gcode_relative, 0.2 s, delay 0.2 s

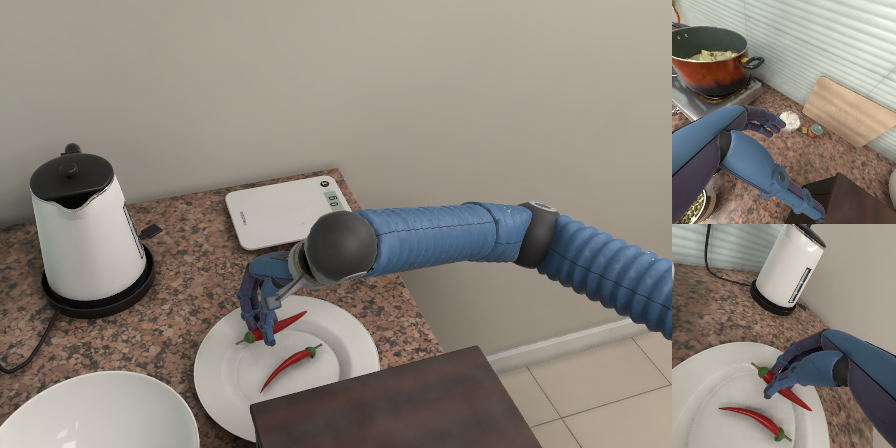R 706 -662 62, 19 7 -98, 35 -94 0, 15, tips 15 25 144, 23 55 142, 6 55 142, -11 52 137. L 724 -52 289, 45 -60 -66, -57 -76 30, 116, tips 15 27 139, 23 -111 142, 6 -111 142, -11 -111 137. Camera 831 -22 817, -26 -72 -65, -95 32 3

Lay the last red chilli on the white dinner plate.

T1 G91 G1 X-0.3 Y-0.2 Z0.0 A0.0 B0.0 C0.0 S0.5
T2 G91 G1 X-0.2 Y-0.2 Z0.0
